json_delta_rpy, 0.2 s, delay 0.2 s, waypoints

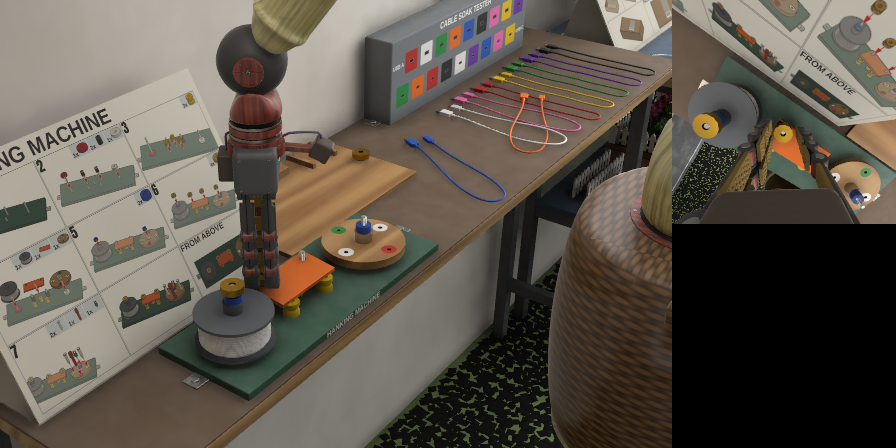R 501 302 75, -1 0 -100, 57 -82 0, 36. Base. Camera -178 1136 761, 48 -71 -51, -83 -56 0

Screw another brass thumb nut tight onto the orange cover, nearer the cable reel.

{"arm": {"position": {"x": 0.3, "y": 0.5, "z": 0.1}, "rotation": {"roll": 0.0, "pitch": -0.1, "yaw": 52.3}}, "base": {"forward": -0.3, "left": 0.1, "turn_left": 0.1}}
